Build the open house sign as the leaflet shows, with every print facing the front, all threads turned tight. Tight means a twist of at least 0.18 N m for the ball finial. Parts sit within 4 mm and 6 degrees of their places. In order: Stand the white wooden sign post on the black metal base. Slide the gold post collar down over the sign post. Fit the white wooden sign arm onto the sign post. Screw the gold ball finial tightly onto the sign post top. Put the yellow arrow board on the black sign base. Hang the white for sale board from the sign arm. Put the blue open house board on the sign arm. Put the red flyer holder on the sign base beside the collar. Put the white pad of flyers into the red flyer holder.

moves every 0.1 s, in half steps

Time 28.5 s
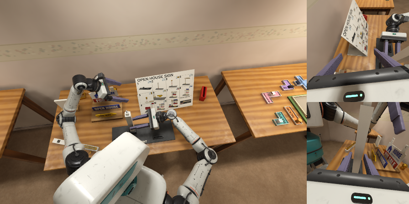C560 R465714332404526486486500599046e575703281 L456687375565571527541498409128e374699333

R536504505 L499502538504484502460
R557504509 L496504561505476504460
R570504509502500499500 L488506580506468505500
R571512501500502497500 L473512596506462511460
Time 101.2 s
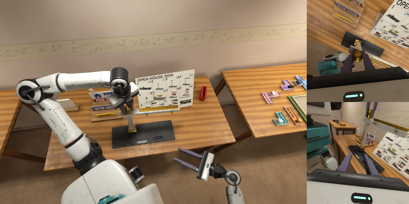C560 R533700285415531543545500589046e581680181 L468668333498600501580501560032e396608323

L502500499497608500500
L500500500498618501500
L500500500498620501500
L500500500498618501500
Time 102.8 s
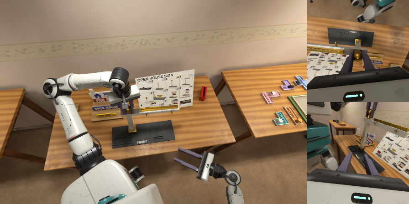C560 R533700285415531543545500589046e581680181 L468668332498600501404498473032e399626338

L500502500498618501500e506512508
L500502500498618501500
L500502500498618501500
L501502502500618503500
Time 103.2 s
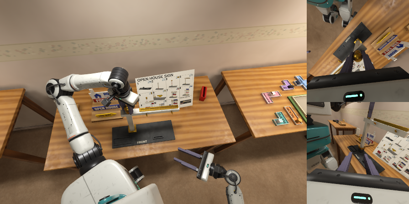C560 R533700285415531543545500589046e581680181 L468668332499600500418499558032e400629339

L501502502500616503512
L501502502500598503500e508506507
L500502500500576503500
L501500502501544502500
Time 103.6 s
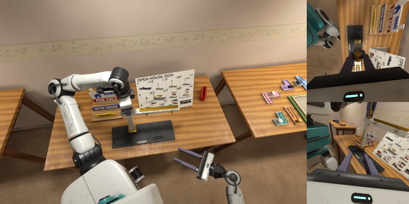C560 R533700285415531543545500589046e581680181 L468668332498600500482500598038e401630340

hold
L500500500
hold
hold
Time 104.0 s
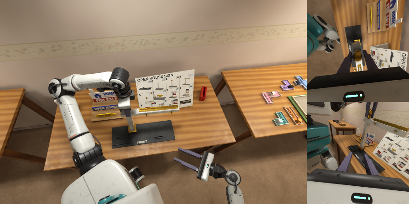C560 R533700285415531543545500589046e581680181 L468668333498600501485499599044e401630340

hold
L500500500500470500500
L500500500500438500500
L500500500502412499500
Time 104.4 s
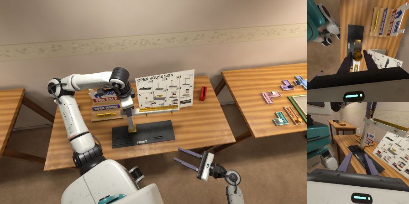C560 R533700285415531543545500589046e581680181 L468668333498600501455499589044e401630340

L500500500502394499500
L500500500502384499500e498496497
L500500500502382499500
L500500500502382499500
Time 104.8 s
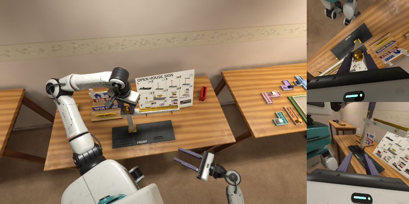C560 R533700285415531543545500589046e581680181 L468668333498600501403498524044e400628339

L500500500503384500500
L500500500503384500500e499492496
L500500500502382499500
L500500500502382499500
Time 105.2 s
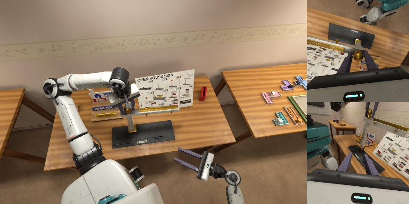C560 R533700285415531543545500589046e581680181 L468668333498600501420499440044e399626338

L500500500502384499500
L502500499502384499500
L500500500502382499500e497490492
L500500500503382500500
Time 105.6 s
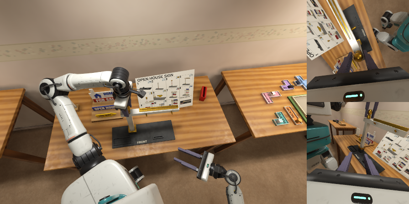C560 R533700285415531543545500589046e581680181 L468668333498600500495500400044e398623336

L500500500503384500500
L500498500504384499500e494486489
L500500500503384498500
L500500500502384499500
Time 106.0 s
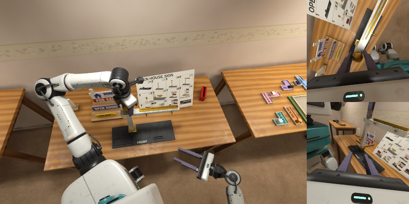C560 R533700285415531543545500589046e581680181 L468668333498600500573502432044e397620333

L500500500503382500500
L500500500503382500500
L500500500502384499500e494476479
L500500500502384499500
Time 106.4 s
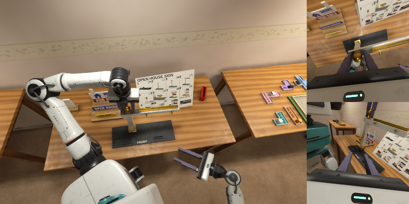C560 R533700285415531543545500589046e581680181 L468668333498600500599502513044e396614328

L500500500503386500482
L500500500503402500500e499470473
L500500500502426499500
L500500500502458499500
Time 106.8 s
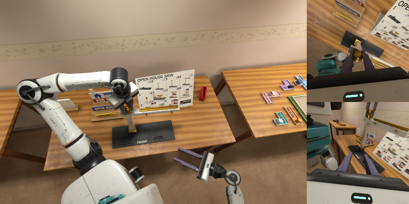C560 R533700285415531543545500589046e581680181 L468668332498600500570501571033e395608323

hold
hold
L501500502500500500493
L501500502500500500504
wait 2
L500500500500530500500
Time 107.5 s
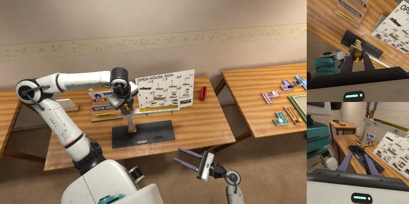C560 R533700285415531543545500589046e581680181 L468668333498600500568501573032e396607322

L500500500500562500500
L502500499497590500500
L503500500497608500500
L500500500497614500500e504538532
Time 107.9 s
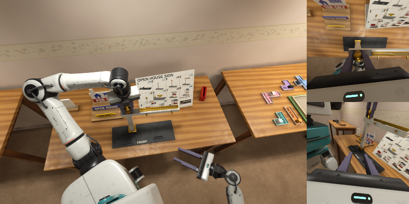C560 R533700285415531543545500589046e581680181 L468668332498600500600502508033e396615329

L500500500498616501500
L500500500498616501500
L500500500498616501500
L500500500498618501500
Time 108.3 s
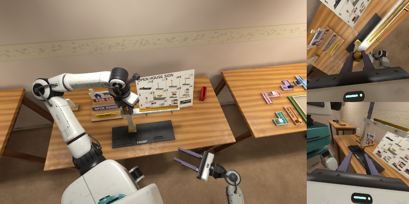C560 R533700285415531543545500589046e581680181 L468668332499600500578501437033e396619332

L500500500498618501500e509522518
L500500500500616503500
L501500502500616503500
L501500502498618501500
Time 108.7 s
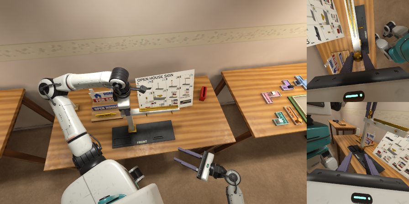C560 R533700285415531543545500589046e581680181 L468668332498600500501500400033e398623335

L501500502498618501500
L500500500498616501500
L500500500497616500500e506516511
L500500500497618500500
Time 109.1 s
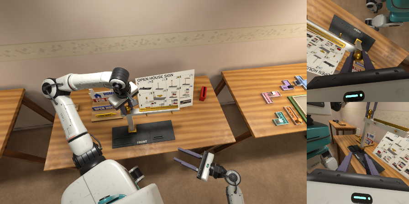C560 R533700285415531543545500589046e581680181 L468668332498600500424499435032e399626337

L500500500498618501500
L502500499498616501500
L500500500498616501500
L500500500497618502500e506512508
